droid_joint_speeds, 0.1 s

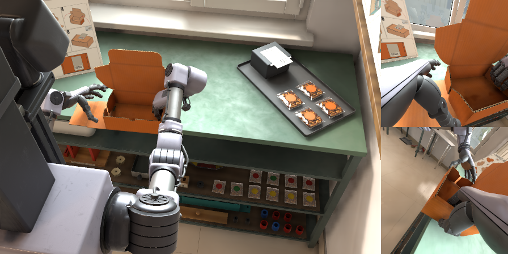R joints 49 -7 61 33 -103 -75, 625 -103 824, 1 0 -100, 1 100 0, 3, tips 15 37 122, 21 55 125, 5 56 123, -12 58 120, -31 61 109. L joints 25 1 94 36 -74 22, 627 135 846, 2 -71 -71, -100 -3 0, 96, tips 15 17 118, 29 -136 105, 5 -137 108, -18 -120 113, -43 -117 92. Torso joints 357. Base. Camera -281 -364 1866, 64 12 -76, 16 -99 -2

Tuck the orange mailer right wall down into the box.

[-0.01, 0.00, 0.01, 0.00, 0.00, 0.00, 1.00, 0.000, 0.000, 0.000, 0.000, 0.000, 0.000, 0.000, 0.000, 0.000, 0.000, 0.000, 0.000, 0.000, 0.000, 0.000, -0.28, 0.36, 0.55, 0.19, 0.05, -0.24, 0.00, 0.000, 0.000, 0.000, -0.002, 0.019, 0.011, 0.000, 0.027, 0.009, -0.006, -0.023, -0.014, 0.000, 0.000, 0.000, 0.001, 0.000, 0.000, 0.00]
